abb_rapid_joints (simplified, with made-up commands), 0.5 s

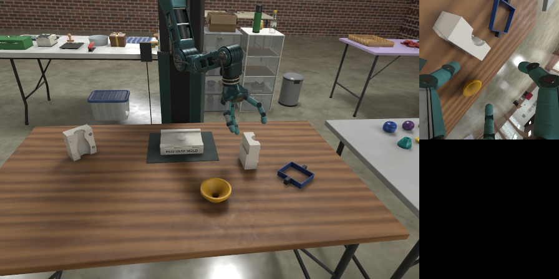R joints -50 17 97 4 -110 16, 407 370 178, 52 44 -73, 63 37 68, 119, tips 0 -68 153, 59 34 153, -59 34 153. Torso joints 779. Base. Camera 1210 384 623, -83 -14 -54, -19 98 5
MoveAbsJ [-49.5,17.1,97.3,4.2,-110.2,16.2], v10, fine, tool0;
g_MoveTo 119.3;
Set_thumb [0.0,-68.2,152.6];
Set_index [58.8,33.9,152.6];
Set_middle [-58.7,33.9,152.6];
Set_torso [778.9];
Set_base [0.0,0.0,0.0];

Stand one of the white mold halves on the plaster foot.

MoveAbsJ [-38.9,13.2,98.4,5.5,-106.9,-24.1], v100, fine, tool0;
g_MoveTo 119.7;
Set_thumb [0.0,-68.3,152.6];
Set_index [58.7,34.6,152.5];
Set_middle [-58.7,34.6,152.5];
